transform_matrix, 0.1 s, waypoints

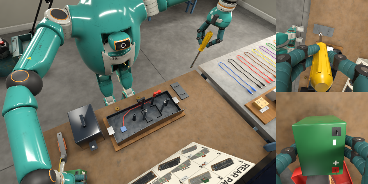R 600 -420 87, 1 1 -100, 35 94 1, 69, tips 0 -46 146, 12 40 147, -12 40 147. L 391 318 364, 0 0 -100, 99 16 0, 13, tips 0 16 145, 12 -12 145, -12 -16 146. Base. Camera 704 -228 742, -46 31 -83, 47 88 6
right matrix: -0.937 0.349 0.007 0.600 0.349 0.937 0.005 -0.420 -0.004 0.007 -1.000 0.087; gripper: 0.069; thumb: 0.000 -0.046 0.146; index: 0.012 0.040 0.147; middle: -0.012 0.040 0.147
left matrix: -0.164 0.986 -0.001 0.391 0.986 0.164 -0.003 0.318 -0.002 -0.002 -1.000 0.364; gripper: 0.013; thumb: 0.000 0.016 0.145; index: 0.012 -0.012 0.145; middle: -0.012 -0.016 0.146
base: 0.000 0.000 0.000

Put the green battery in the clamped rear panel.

right matrix: -0.937 0.349 0.006 0.600 0.349 0.937 0.004 -0.421 -0.004 0.006 -1.000 0.088; gripper: 0.056; thumb: 0.000 -0.032 0.143; index: 0.012 0.030 0.145; middle: -0.012 0.030 0.145
left matrix: -0.173 0.985 0.000 0.391 0.985 0.173 -0.008 0.317 -0.008 -0.001 -1.000 0.365; gripper: 0.000; thumb: 0.000 -0.003 0.136; index: 0.012 -0.001 0.140; middle: -0.012 0.003 0.138
base: 0.000 0.000 -0.001
